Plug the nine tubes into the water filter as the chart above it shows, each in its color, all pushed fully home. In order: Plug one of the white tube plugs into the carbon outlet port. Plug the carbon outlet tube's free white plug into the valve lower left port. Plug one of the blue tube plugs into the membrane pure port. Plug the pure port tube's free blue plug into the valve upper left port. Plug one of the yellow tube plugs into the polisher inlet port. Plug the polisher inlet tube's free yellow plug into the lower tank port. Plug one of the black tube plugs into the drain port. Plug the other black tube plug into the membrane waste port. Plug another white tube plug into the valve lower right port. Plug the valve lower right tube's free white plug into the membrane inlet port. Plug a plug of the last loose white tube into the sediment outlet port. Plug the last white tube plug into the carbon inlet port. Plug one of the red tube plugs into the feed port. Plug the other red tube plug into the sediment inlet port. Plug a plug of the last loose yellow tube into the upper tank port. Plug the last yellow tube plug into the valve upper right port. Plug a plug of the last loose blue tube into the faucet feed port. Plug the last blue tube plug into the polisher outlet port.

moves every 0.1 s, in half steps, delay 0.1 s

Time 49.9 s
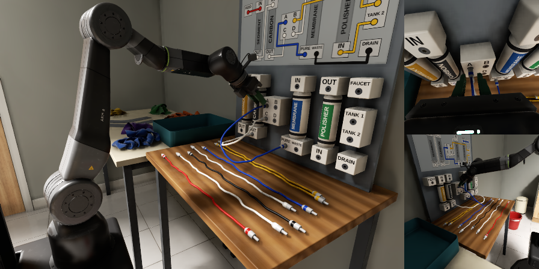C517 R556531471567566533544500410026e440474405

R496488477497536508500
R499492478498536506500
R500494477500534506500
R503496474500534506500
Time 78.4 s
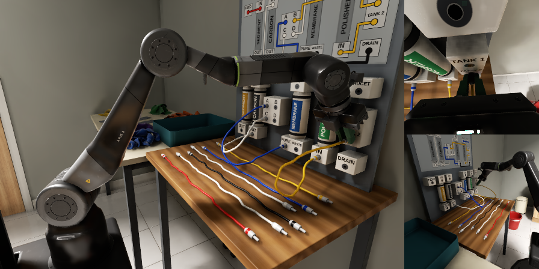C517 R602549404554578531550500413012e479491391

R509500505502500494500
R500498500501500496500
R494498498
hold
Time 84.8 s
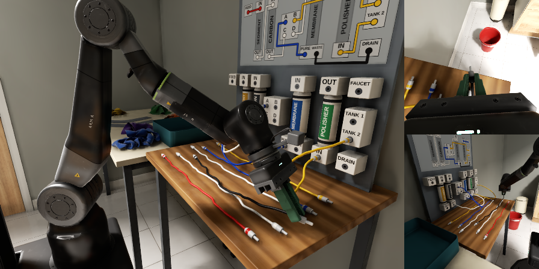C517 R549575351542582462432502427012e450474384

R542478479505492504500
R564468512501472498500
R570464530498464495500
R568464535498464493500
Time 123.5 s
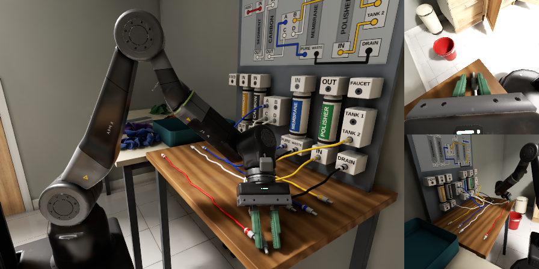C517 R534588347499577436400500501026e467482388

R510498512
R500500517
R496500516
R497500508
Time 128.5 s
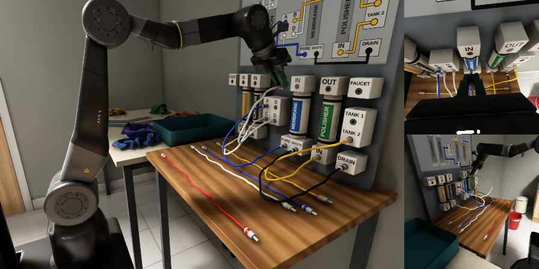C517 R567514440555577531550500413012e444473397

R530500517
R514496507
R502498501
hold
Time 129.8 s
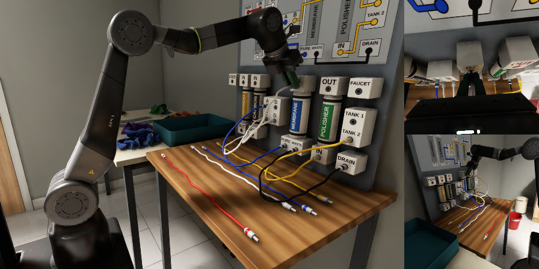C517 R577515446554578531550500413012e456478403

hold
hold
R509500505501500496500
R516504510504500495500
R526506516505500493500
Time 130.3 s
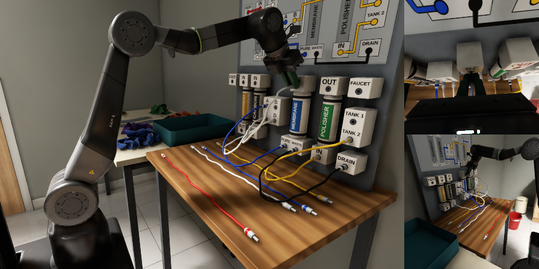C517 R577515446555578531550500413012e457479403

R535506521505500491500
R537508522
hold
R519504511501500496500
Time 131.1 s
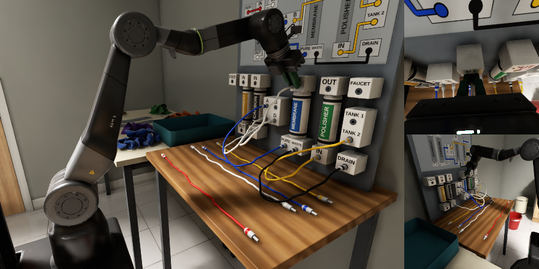C517 R578515447556577532550500413012e457479403

hold
hold
R496496499500500500500 B500500500
hold
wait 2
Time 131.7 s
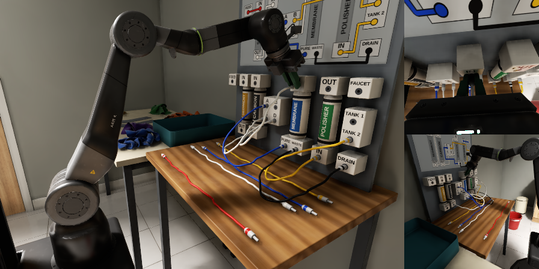C517 R578515447555577532550500413012e457479403

R498498499
hold
hold
hold
R498498499500500500514
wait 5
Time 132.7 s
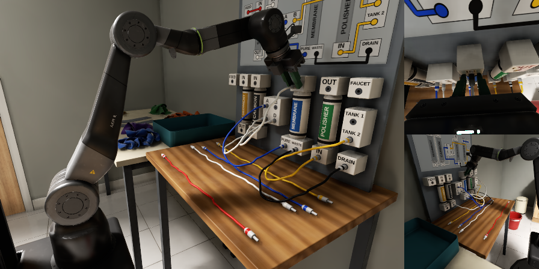C517 R578515447555577532550500413026e457479403

R492496497
R476484489
R458466487500498500500
R445446505500490500500
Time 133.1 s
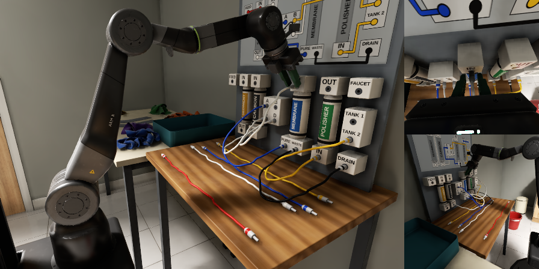C517 R575512445555577532550500413026e455478402

R436444530500480500500
R426476550498472499500
R423512559498466499500
R420536560497462501500
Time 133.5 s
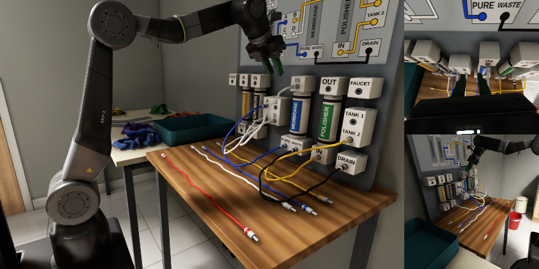C517 R561505453549577540564499423026e446474400

R421548558497462501500
R422554557497464501500
R422556555496464501500
R421558552496464501500
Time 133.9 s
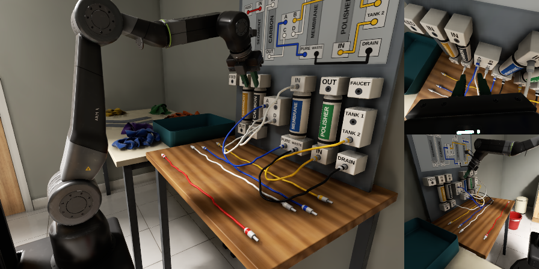C517 R544516466536578551583498444026e438472398

R422560550497466503500
R424560551497466503500
R426560550497464501500
R425562547497464501500
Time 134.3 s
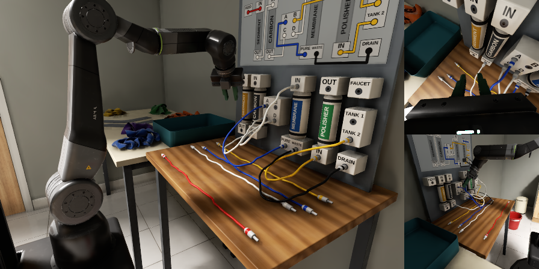C517 R527530477521580556595497468026e434471398

R425562547495466502500
R425562549497466503500
R427564548497466501500
R428566544497464501500
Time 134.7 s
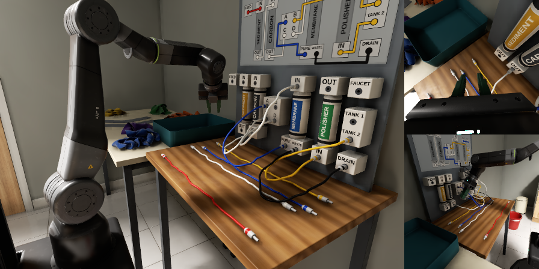C517 R510544488505582557600498495026e434472401

R428568544499464502500
R431570543501464503500
R436572541501464503500
R445572533505464504500
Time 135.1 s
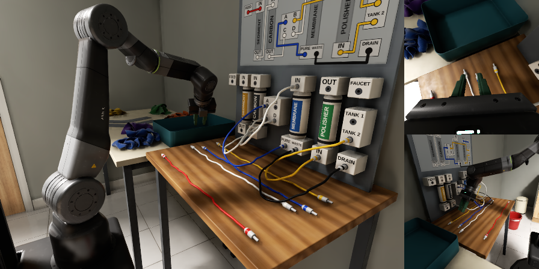C517 R495560498488582556597499522026e436474408

R459568525509468505500
R483552511511476504500
R503534499511486504500
R504514495
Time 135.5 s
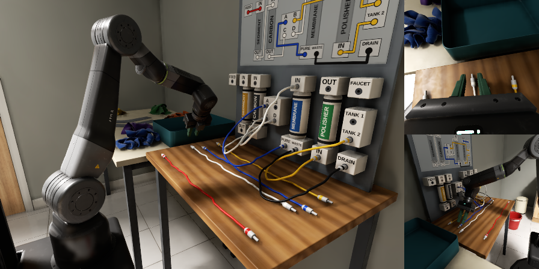C517 R488574503474578557591500542026e443477416

R501502498502498501500
R499498497
hold
hold
hold
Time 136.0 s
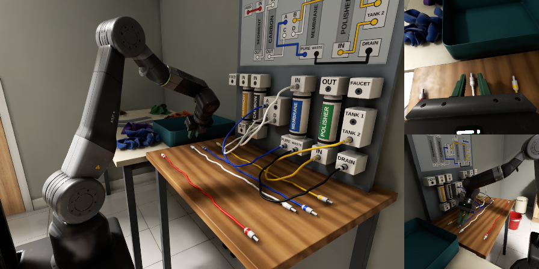C517 R489575502472577558590500544026e445479417

R499498497
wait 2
R499512497500498500500
R497528497500496500500
R498542499500494500500
R498548499500494500500
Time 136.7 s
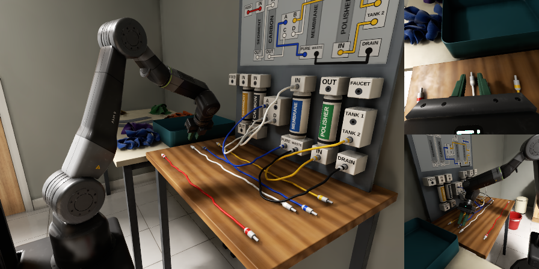C517 R488578502471577557589500545026e446479419

R498542499500496500500
R499530497
R499518497
hold
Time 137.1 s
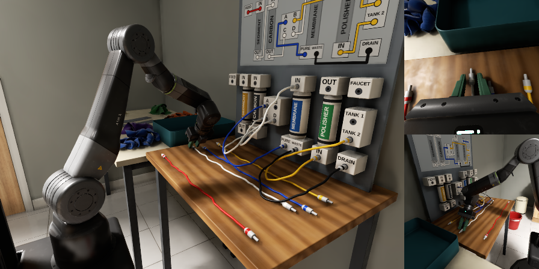C517 R488587502469577556588500548026e450482423

R498500499
R498500499500500500474
hold
R501500498
hold
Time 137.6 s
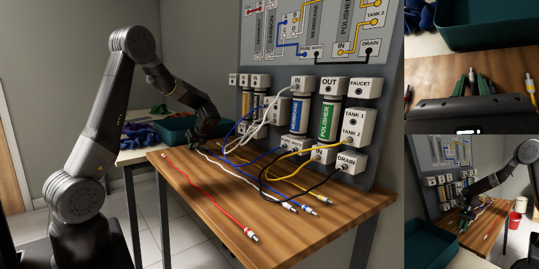C517 R488588502469577556588500548026e451483423

hold
hold
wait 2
R498478499
R497454497
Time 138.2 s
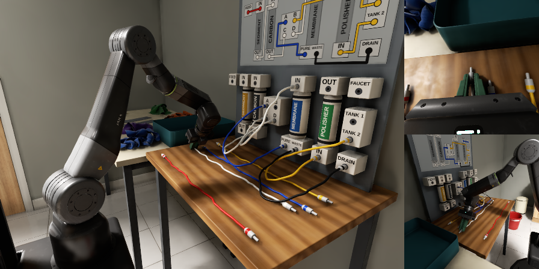C517 R488588502469577556588500548012e451483423

R493426495500504500500
R488408491498506499500
R480398486498512499500
R473400481496518499500
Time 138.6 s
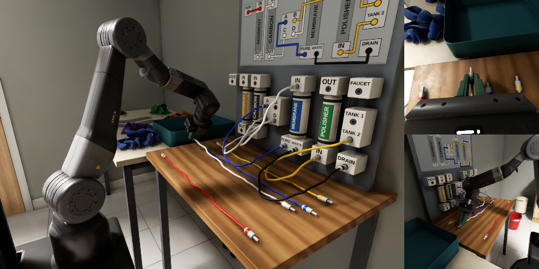C517 R487574501471577556589500546012e444478417

R468404478496522499500
R465408474494524498500
R463408474494526500500
R463408474494528500500
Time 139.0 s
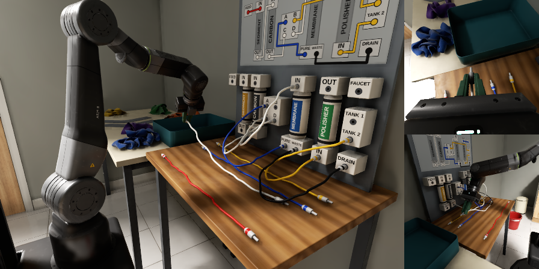C517 R481553497481579558595500531012e429471402

R467416475496530499500
R470426476498534499500
R480446480498536499500
R490466486501536498500
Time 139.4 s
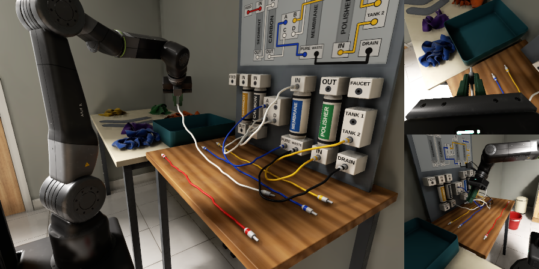C517 R473534491496581558600500507012e417468387

R498488493503536499500
R506506496503538499500
R517522500504538499500
R525534503504536499500
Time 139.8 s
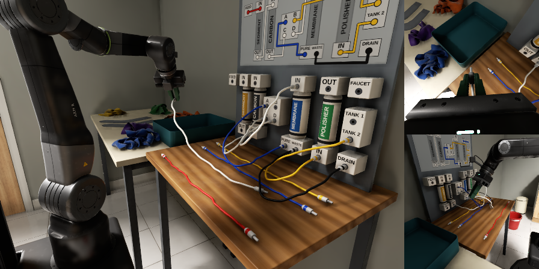C517 R472530489513581558598499479012e413468380

R537542505504536499500
R549546507505536498500
R564550506503536497500
R574554508503536499500
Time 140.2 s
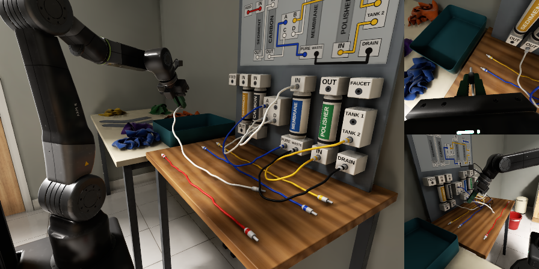C517 R480539491529578555588500453012e415468384

R582558509502536501500
R586558508501534498500
R589556507501532498500
R591554508501530498500
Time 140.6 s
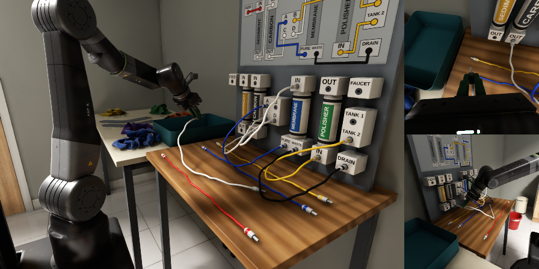C517 R498552493543578546573500431012e422470398

R590554510500528500500
R588550511500526500500
R586542516501522498500
R582534521501516498500
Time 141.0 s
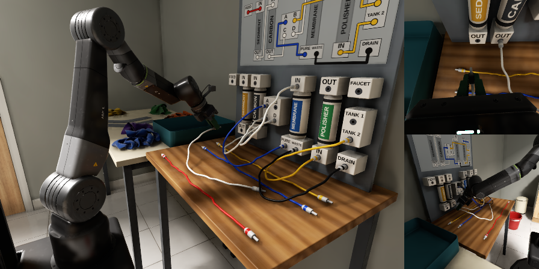C517 R518564496552578535557500418012e434475414

R572522524
R561510526
R545500523
R530498517500502500500
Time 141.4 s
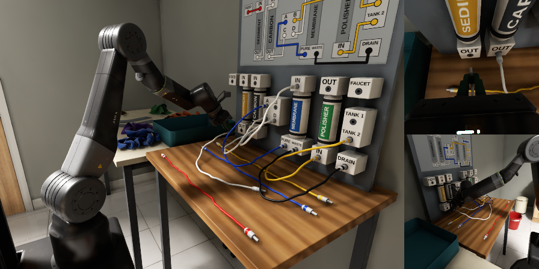C517 R534570502555578532551500414012e445482425

R514496507
hold
hold
hold
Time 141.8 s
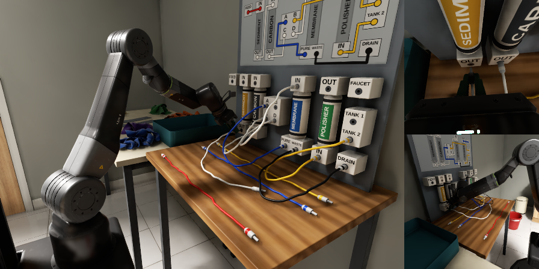C517 R538570504555578531550500413012e447484428

R506498502
R512498507
R516498508
R517498506
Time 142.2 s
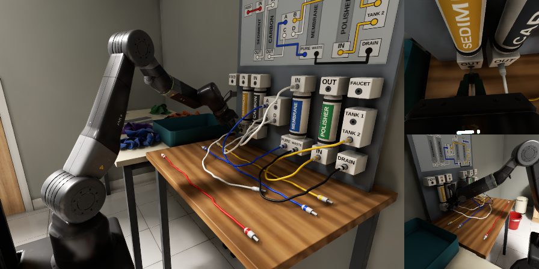C517 R540570505555578531550500413012e448484429

R518500509501500498500
R526500512
R529502515503500497500
R536502518
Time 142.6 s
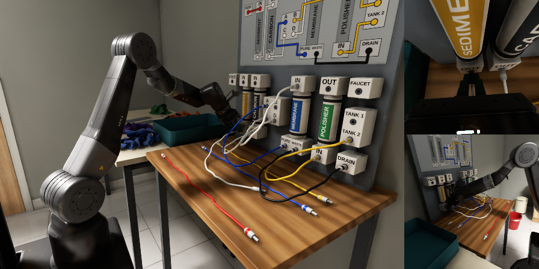C517 R542570506554578531550500413012e450486431

R532502516
hold
R521500512
R509500505504498495500
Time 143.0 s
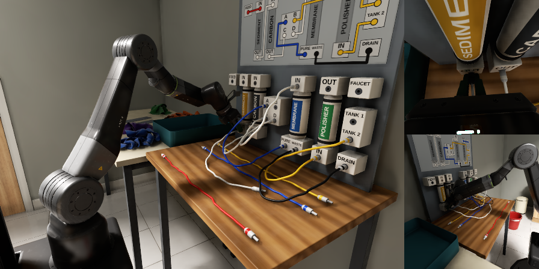C517 R543570507554579530550500413012e451487432

R500498500
R497498497
R497498497501500498500
hold
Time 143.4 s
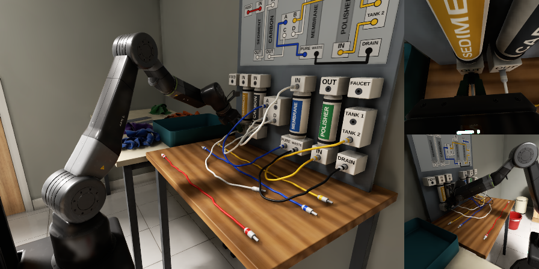C517 R543570507555577532550500413012e450486431

R497498497
hold
R497498497500500500514
hold
hold
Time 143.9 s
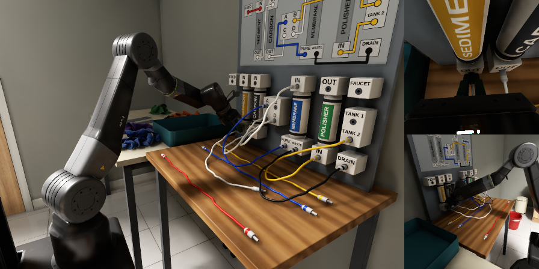C517 R543570507555577531550500413012e450486431

hold
R497496497
hold
R497496497
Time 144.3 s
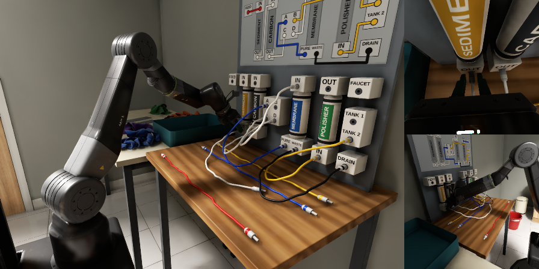C517 R542570507555577531550500413026e450486430

R485486488
R468474478
R450464456499506504500
R436462436497512508503
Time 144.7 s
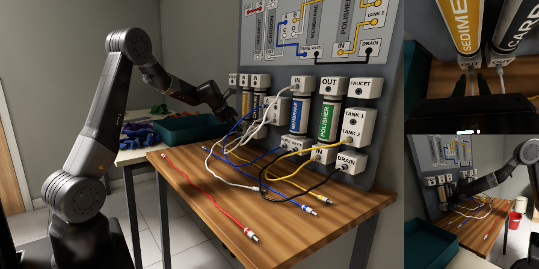C517 R537566503555578531549500413026e447483427

R433464422496516511500
R433470416495518513500
R434474414494518515500
R434474414494520515500
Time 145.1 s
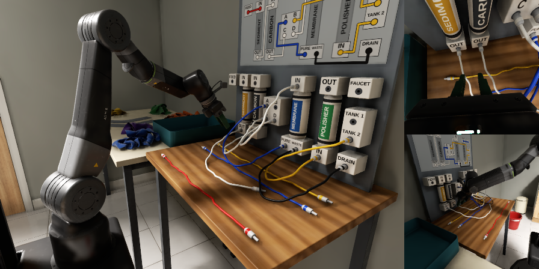C517 R523559486551583522538501408029e436475414

R437476411495520513500
R443482407496520511500
R454490400497522509500
R464498395495524507500
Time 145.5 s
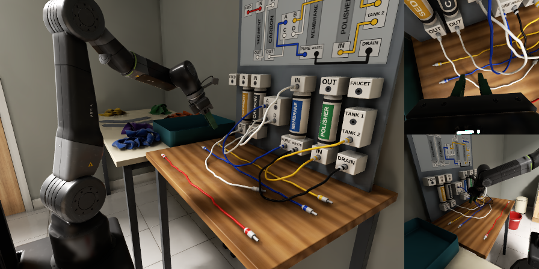C517 R510554466547588513524501403029e425470399

R475508393497524503500
R488516393498526499500
R501522394497524497500
R511530395498524495500
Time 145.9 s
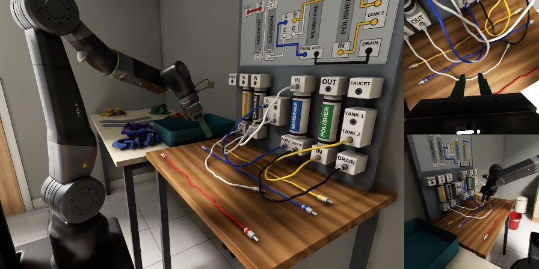C517 R506557443547588503506500400029e417468386

R520536399498524493500
R527538403497522490500
R536540407498522489500
R546542410498522487500
